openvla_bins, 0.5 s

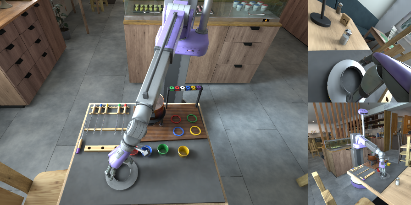R -151 305 784, -2 69 72, -78 44 -45, 93, tips 15 -7 122, 24 102 120, 6 102 123, -9 31 78, -18 32 70. Base. Camera 841, 3 -69 -72

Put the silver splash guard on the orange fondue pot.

128 138 138 128 128 128 255 128 128 128 128 128 128 128 128 128 128 128 128 128 128 128 128 128 128
